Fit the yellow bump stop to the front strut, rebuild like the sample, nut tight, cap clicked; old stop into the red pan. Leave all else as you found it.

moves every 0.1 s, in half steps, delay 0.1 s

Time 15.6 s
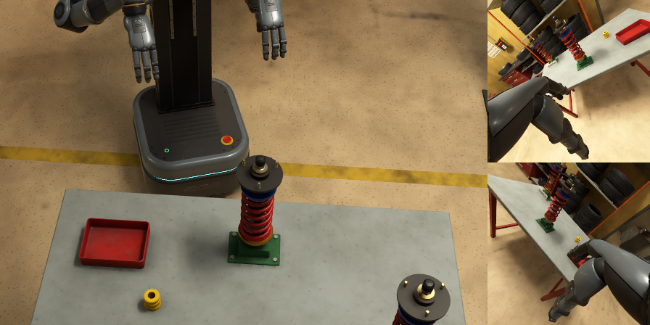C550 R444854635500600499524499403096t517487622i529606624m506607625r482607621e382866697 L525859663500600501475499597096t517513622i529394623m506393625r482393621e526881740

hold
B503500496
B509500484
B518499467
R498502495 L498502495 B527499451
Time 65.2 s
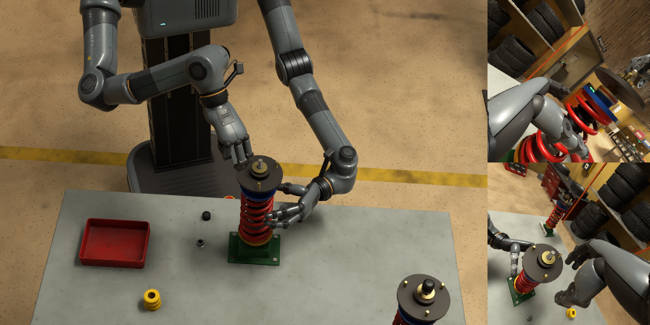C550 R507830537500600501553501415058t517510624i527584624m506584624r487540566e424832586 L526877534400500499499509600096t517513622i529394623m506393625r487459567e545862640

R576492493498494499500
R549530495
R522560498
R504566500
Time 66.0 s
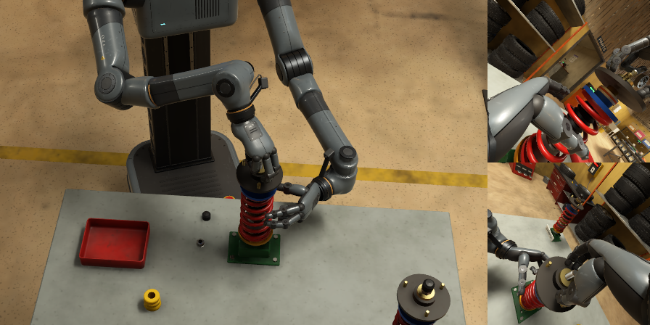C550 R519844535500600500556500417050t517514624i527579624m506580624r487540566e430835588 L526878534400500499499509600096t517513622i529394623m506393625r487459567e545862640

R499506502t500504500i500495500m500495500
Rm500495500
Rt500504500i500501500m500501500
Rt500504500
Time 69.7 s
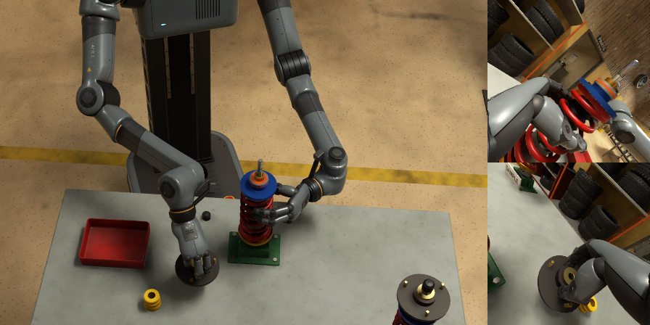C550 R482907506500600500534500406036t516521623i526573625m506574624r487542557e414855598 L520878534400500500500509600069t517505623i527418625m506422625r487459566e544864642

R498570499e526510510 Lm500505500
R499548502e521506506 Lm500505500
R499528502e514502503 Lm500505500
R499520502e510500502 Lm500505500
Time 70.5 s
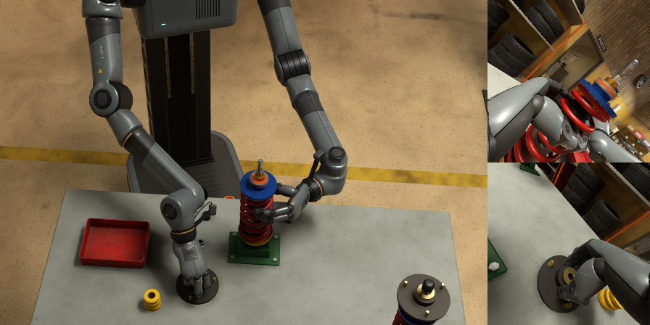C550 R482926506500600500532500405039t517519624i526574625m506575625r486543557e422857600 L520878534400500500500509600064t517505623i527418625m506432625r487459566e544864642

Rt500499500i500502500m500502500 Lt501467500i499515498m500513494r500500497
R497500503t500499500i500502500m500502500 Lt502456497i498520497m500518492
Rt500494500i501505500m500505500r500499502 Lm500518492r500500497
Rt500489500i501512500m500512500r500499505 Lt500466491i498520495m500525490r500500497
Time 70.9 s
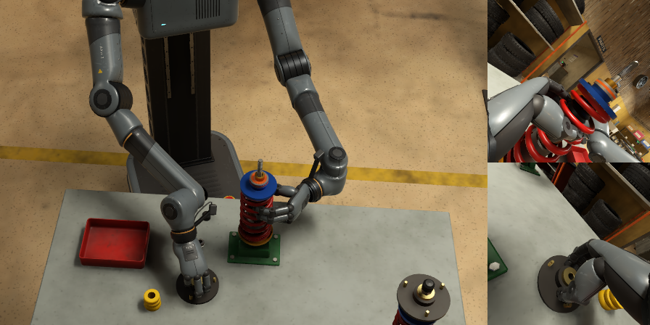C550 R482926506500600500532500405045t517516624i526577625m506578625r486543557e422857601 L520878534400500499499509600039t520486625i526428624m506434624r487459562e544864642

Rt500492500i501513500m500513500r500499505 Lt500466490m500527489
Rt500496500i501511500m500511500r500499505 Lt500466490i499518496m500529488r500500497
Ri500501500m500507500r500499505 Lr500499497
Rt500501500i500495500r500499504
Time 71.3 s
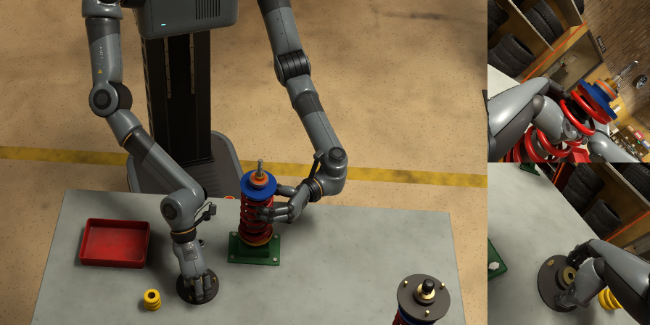C550 R482926506500600500532500405065t517509624i528591625m506589624r487541563e422857601 L520878533400500499499509600037t520486624i526431624m506435626r487458560e544864642

Rt500501500i499494500
Rm500501500 Lt501464491i499515496r500500498
Ri500497500r500500501
Rm500499500
Rm500498500
R499496502t500495500i500504500m500503500 L493496506
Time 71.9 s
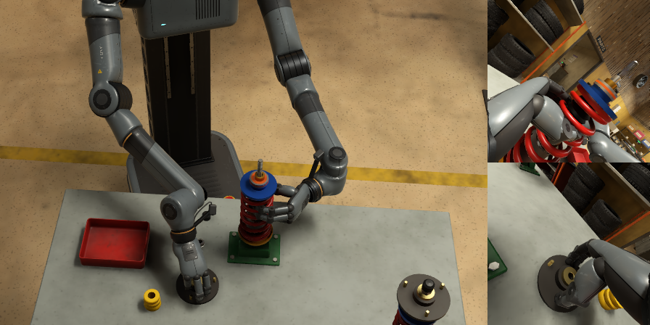C550 R482926506500600500532500405062t517509624i527584625m506591624r487541567e422857601 L520878533400500499499509600037t520487624i526431624m506435626r486457558e544864642

R499478502t500489500i501511500m500510500 L497490503
R499454502t500485500i501516500m500515500 L497480501e510498502
R501424503t500483498i501514499m500513500 L497468501e512500507
R500402504t500488498i501508499m500507500 L499454502
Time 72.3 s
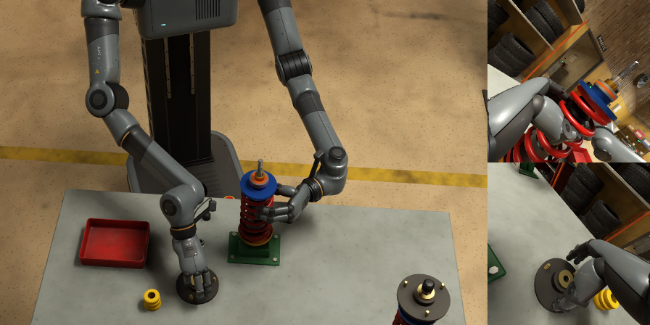C550 R482917506500600501531500405093t517493624i528600625m506605624r487541567e418857600 L520877533400501500500508600037t519487624i525432624m506436626r486457558e545864643

R502388507i501506499m500502500 L499446504
R503386508498498499500 L499452504
R508388507 L499470502
R509388510 L499484502
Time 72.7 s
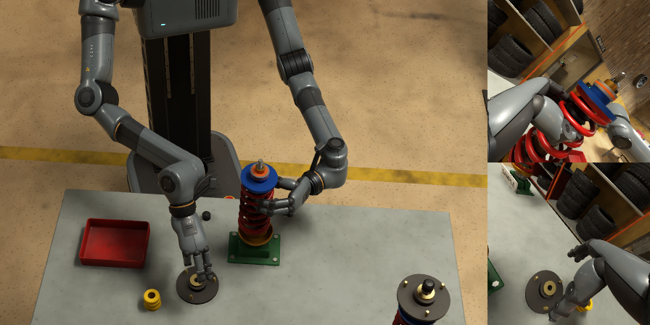C550 R483897507501600499532499405096t517487622i529606623m506607624r487541567e414854598 L519870533400500500500509600037t519487624i525433624m506436626r486457557e546864644

R512388513e494466476
R516388515500498500500
R519392518
R522392521
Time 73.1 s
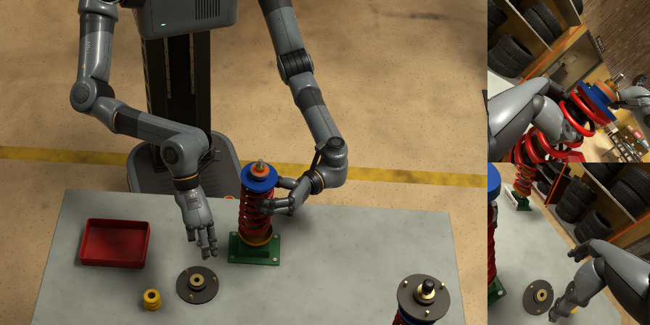C550 R486873509501600499533499406096t517487622i529606623m506607624r487541567e412848593 L520869533400500500500509600037t519488624i525433624m506436626r486457557e546864644

R527394523500498500500
R534396528 Lt503463491i499513496m500527486r500500499
R540400535
R544404541
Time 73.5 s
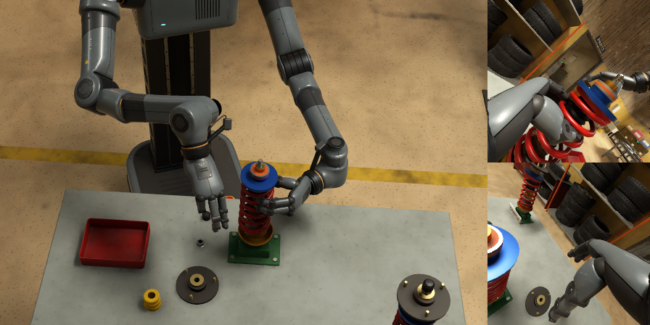C550 R493848515501600499534499406096t517487622i529606623m506607624r487541567e419838588 L520869533400500500500509600037t519488624i525433624m506436626r486457557e546864644

R551412545500498500500
R560420551
R568434556
R573450560e550466498 Lt504463491m500528485
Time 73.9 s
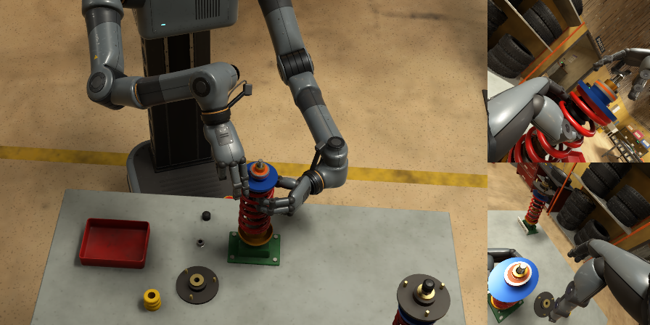C550 R506832525501600499535499406096t517487622i529606623m506607624r487541567e429830586 L520869533400500500500509600037t519488624i525433624m506436626r486457557e546864644

R567480558498498499500
R556512550
R533546530
R512564513500500500500
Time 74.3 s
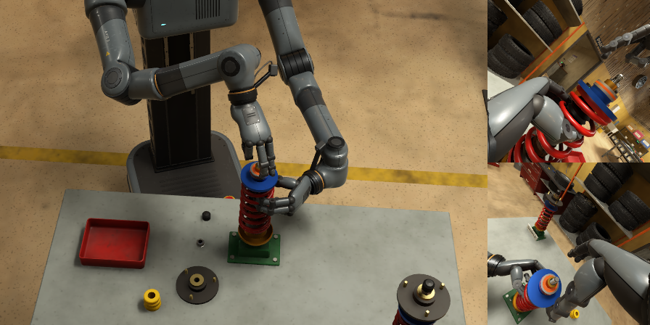C550 R518833535501600499535499406096t517487622i529606623m506607624r487541567e435831588 L520869533400500500500509600037t520488624i525433624m506436626r486457556e546864644

R500562506
R499544504
R499522504
R499506504
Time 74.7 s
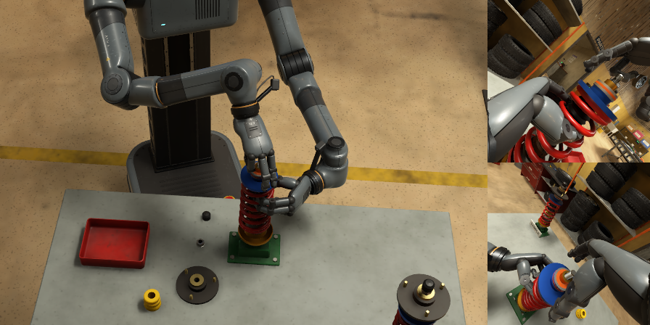C550 R519844535500600499535499406096t517487622i529606623m506607624r487541567e434836590 L520869533400500500500509600037t520488624i525433624m506436626r486457556e546864644

hold
hold
Lm500528484
hold
R498494506
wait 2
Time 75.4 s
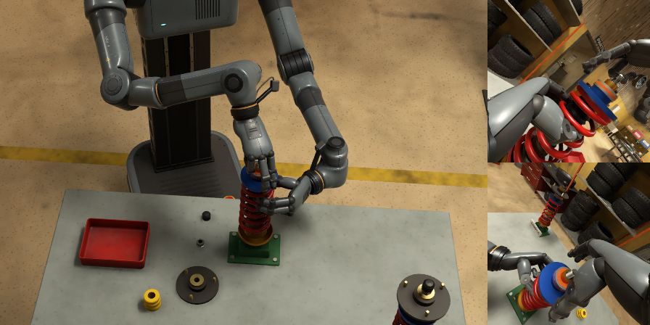C550 R518844535501600499535499406096t517487622i529606623m506607624r487541567e433836590 L520869533400500500500509600037t520488624i525433624m506437626r486457556e546864644

hold
hold
R500510504
R500522506
R500530506 Lm500529483
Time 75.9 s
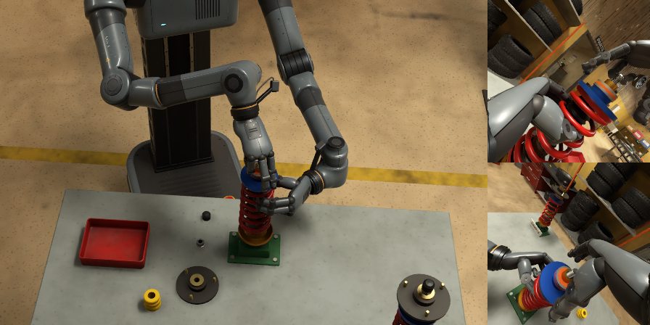C550 R519846535501600499535499406096t517487622i529606623m506607624r487541567e433838590 L520869533400500500500509600037t520488624i525433624m506437626r486457556e546864644

R498528506t500509502i500498501m500497500
R499524504t500511502i500496501m500494500
R499520504i500496501
Rt500505500i499494500m500494500
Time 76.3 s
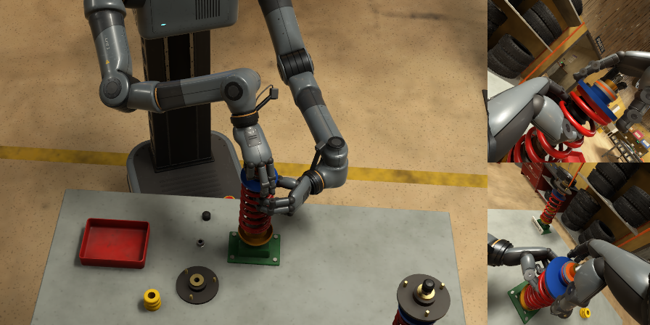C550 R518852536501600499535499406089t517497624i529602625m506602624r487541567e432841591 L520869533400500500500509600037t520488624i525433624m506437626r486457556e546864644

Rt500504500i499494500m500494500
R499498504t500499500i500500501m500494500
Rt500504501i500497501m500498501
Rt500516501i499490501m500494500r500500498
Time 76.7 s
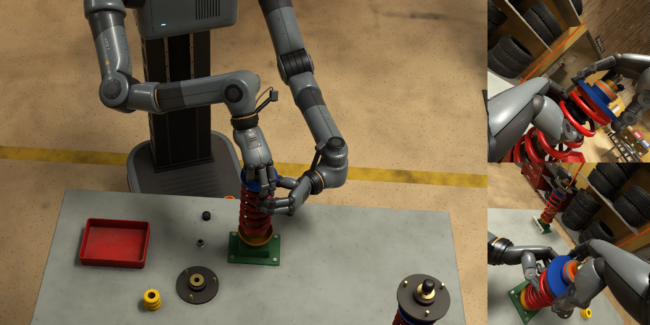C550 R519853535501600499535499407086t517497624i529602625m506598624r487541567e432841591 L520869533400500500500509600037t520488624i525433624m506437626r486457556e546864644

Rt501526500i499483501m500489500r500500497
Rt501529500i499483501m500487500r500500497
Rt502528499m500486500r500500497
R499496504r500500497 Li499512497m500529482
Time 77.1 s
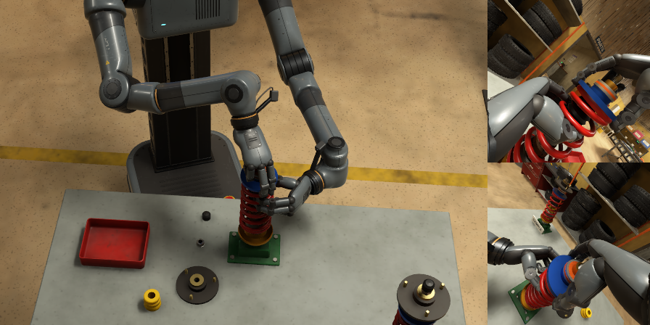C550 R519853536500600499535499407081t516500624i528598625m506597624r487541564e432841591 L520869533400500500500509600037t520488624i525433624m506437626r486457556e546864644

Rr500500497
Rr500500497
hold
R499494504r500501497
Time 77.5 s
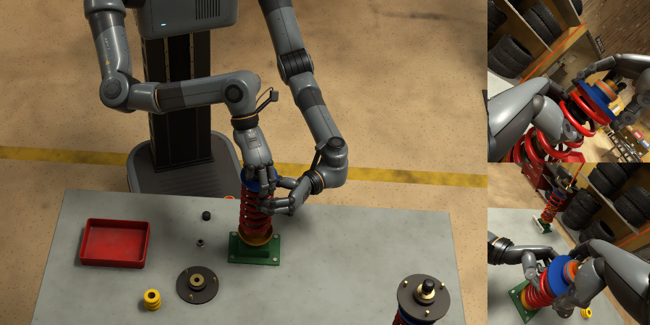C550 R519853536500600499535499406080t516501624i528598625m506597625r487541560e432841591 L520869533400500500500509600037t520488624i525433624m506437625r486457556e546864644

R499484504
R499474504 L499492502
R500460504r500501499 L499494502
R500448504
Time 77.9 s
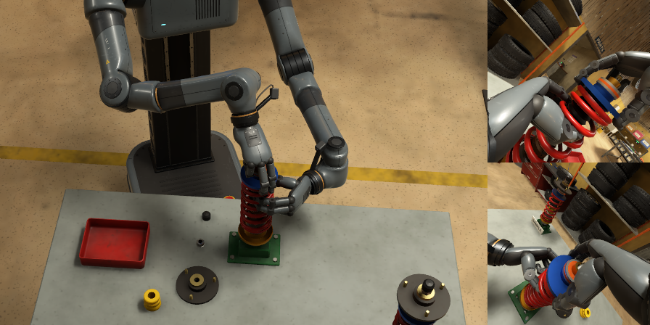C550 R519849536500600499535499406080t516501624i528598625m506596625r487542557e433839591 L520869533400500500500509600037t521488624i525433624m506437625r486457556e546864643

R499436504e507466488
R499428504
R499426504
R495434502
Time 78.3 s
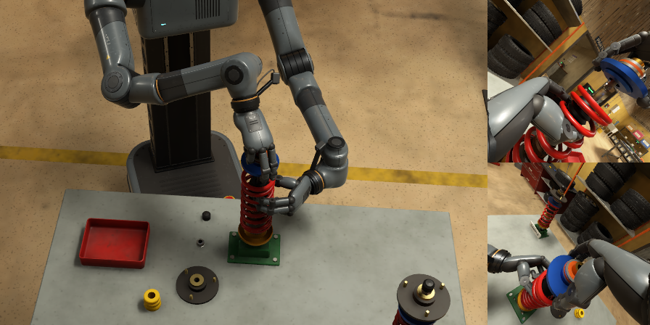C550 R519835536501600499536499407080t516501624i528598625m506596625r486542557e435832588 L520869533400500500500509600037t521488624i525433624m506437625r486457556e546864643

R479456494
R458478486
R436502477
R419520471
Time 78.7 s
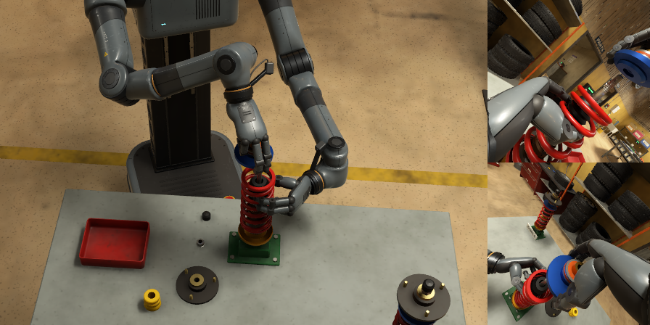C550 R511830533501600499535499406080t516501624i528598625m506596625r486542557e431831587 L520869533400500500500509600037t521488624i525433624m506437625r486457556e546864643

R412534468
R410538467 L499492502
R410542467500502500500e427530510 L499476502
R411544470 L499458504
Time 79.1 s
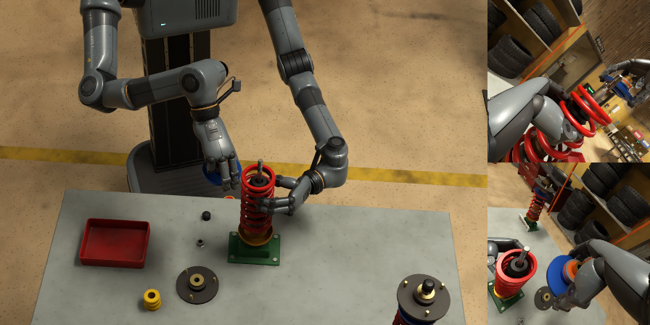C550 R494838526501600499535499406080t516501624i528598625m506596625r486542557e420837588 L520869533400500500500509600037t521488624i525433624m506437625r486457556e546864643

R413546471 L499446504t501462492i500511497
R413548471 L499440504
R415552469500502500500 L501422503
R415552469 L501406503
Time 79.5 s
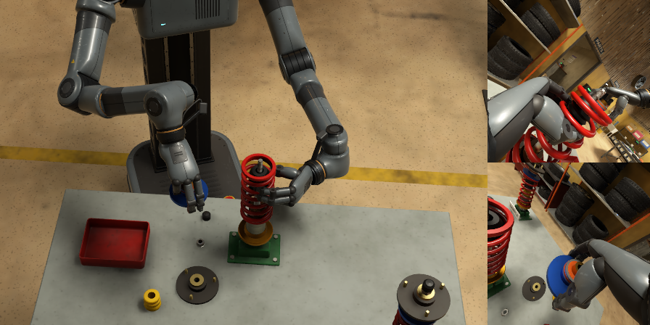C550 R473851517501600499534499406080t516501624i528598625m506596625r486542557e402845593 L520855533400500500500509600037t520489624i525434624m506437625r486457556e548864645

R417554470 L499394504
R418556473 L499388504
R418558473499502502500 L499384504
R421560472 L499386504
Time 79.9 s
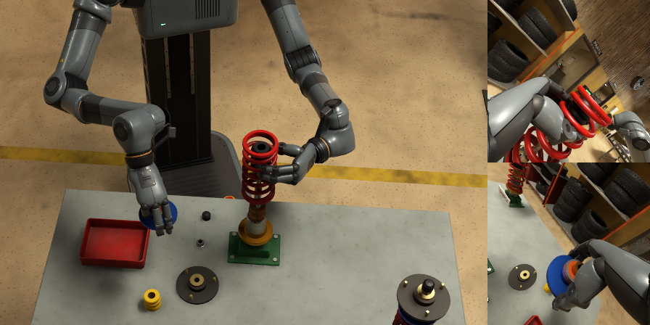C550 R457862511501600499534499406080t517501624i528598625m506596625r486542557e395848597 L520835533400500500500509600037t520489624i525434624m506438625r486457556e551862643

R423562472 L500386504
R424564475 L500388504
R426566476498502499500 L500396504
R430570475 L502408505
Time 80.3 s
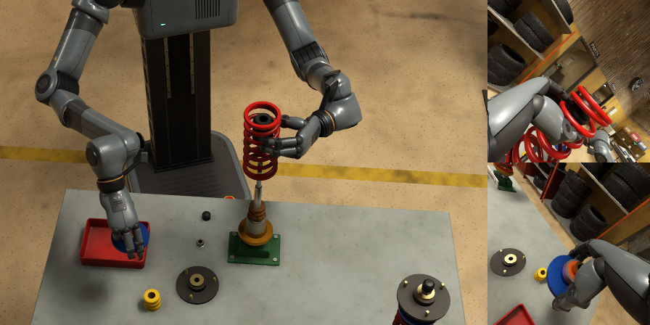C550 R439879504500600499533499406080t517501624i528598625m506596625r486542557e387852604 L519810533400500500500509600037t520489624i525434624m506438625r486457556e556853638

R434574477 L519434507500494500500
R438576478 L538462508500486500500
R445582481500502500500 L567486509499474502500e531510531
R453586484 L589496513499466502500
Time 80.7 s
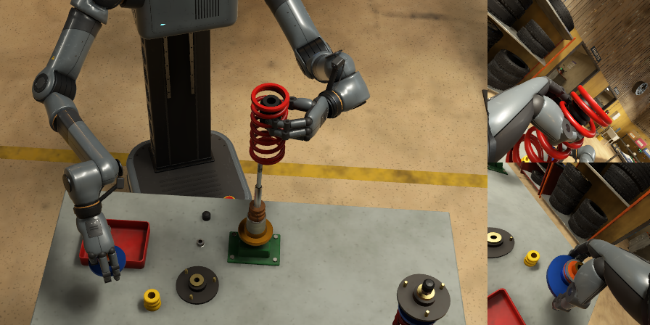C550 R426894499500600499532499405080t516501624i528598625m506596625r486542557e385853606 L525801533400501493493509599037t520489624i525434624m506438625r486457556e558850637

R463590490 L599500515502464501500
R472590494 L597494514500464500500
R484582496 L591490514500464500500
R494566500498502499500 L583488513499468502500
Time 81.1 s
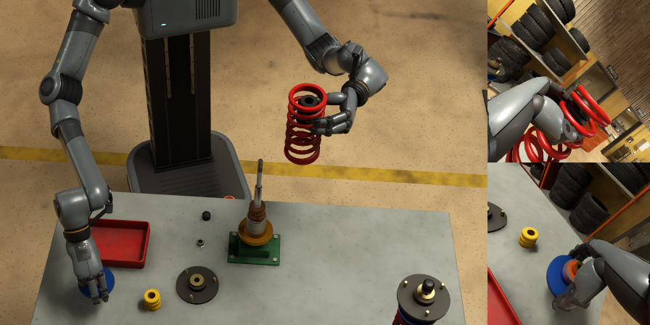C550 R419915496500600500532500405080t516501624i528598625m506596625r486542557e389856606 L547801534406500466466509594037t520489624i525434624m506438625r486457556e565854647

R499544502t503528500i499485502 L565486510499476502500
R499530502 L544488508500484500500
R499522502 L519490507500492500500
R499520504t502521500i499489502m500491500 L503494503500496500500
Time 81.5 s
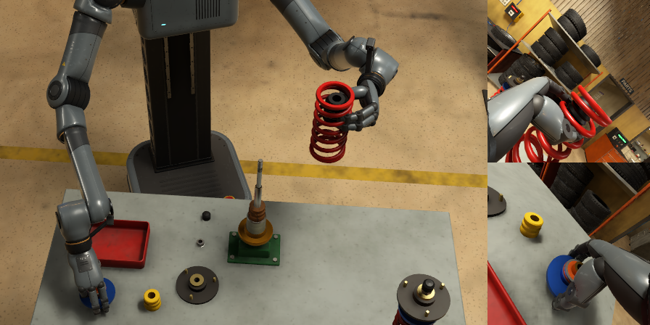C550 R419926496500600499531499405080t517501624i528598625m506596625r486542557e394858605 L560800535413500451451509587037t520489624i525434624m506438625r486457556e568855652

R499510502t500507501i500496501m500497500 L497494503
Rt500499500i500501500m500501500
Rt499499500m500501500
Rt500499500i500502500m500502500
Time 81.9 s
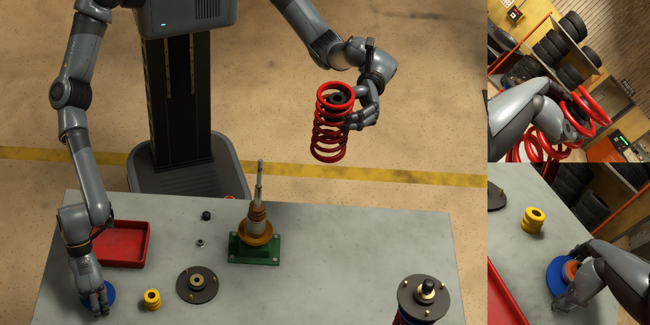C550 R418927496500600499531499405085t517498624i528600625m506598625r486542557e395858605 L560800535413500450450509586037t520489624i525434624m506438625r486457556e568855652

Rt500499500i500502500m500502500
Rt500494499i500505499m500505500r500499501
Rt500490498i501505499m500508500r500499505
Rr500498506
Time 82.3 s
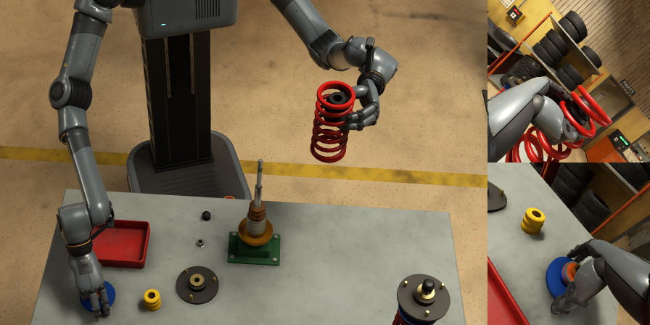C550 R419927496500600499531499405096t517492623i529605624m506604625r487542559e395858605 L560800535413500450450509586037t520489624i525434624m506438625r486457556e568855652

Rr500498506
Rr500499505
hold
hold
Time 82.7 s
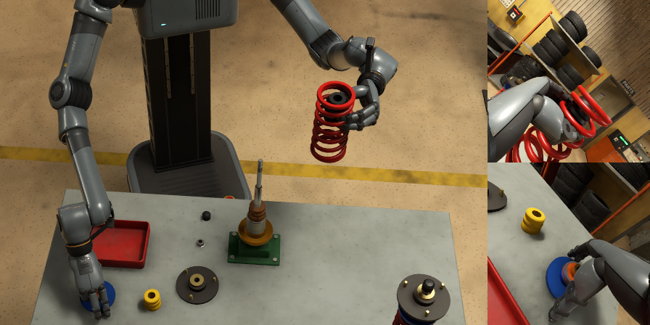C550 R419927496500600499531499405096t517487622i529606623m506607625r487540565e395858605 L560800535413500450450509586037t520489624i525434624m506438625r486457556e568855652

hold
Rr500500501
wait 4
R500500500 L498494506
L498492506
hold
